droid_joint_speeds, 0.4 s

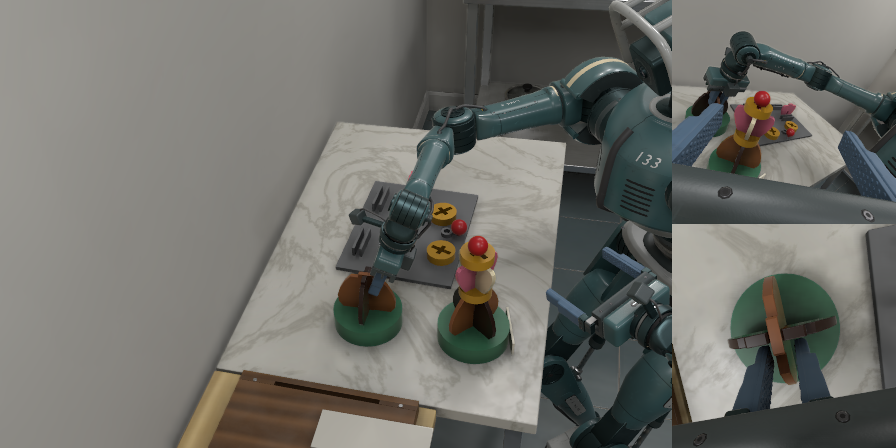R joints 87 7 -83 63 -115 93 85, 604 -48 109, 28 -17 -95, -52 -86 0, 22. L joints 20 37 31 119 -59 90 -18, 360 256 318, 27 -96 -7, -94 -28 18, 110. Torso joints 384. Base. Camera 931 1029 1206, -18 -75 -64, -96 29 -7

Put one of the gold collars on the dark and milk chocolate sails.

[0.16, 0.15, 0.10, 0.23, 0.12, 0.22, 0.07, 0.80, 0.00, 0.00, 0.00, 0.00, 0.00, 0.00, 0.00, 0.00, 0.000, 0.000, 0.000, 0.000]
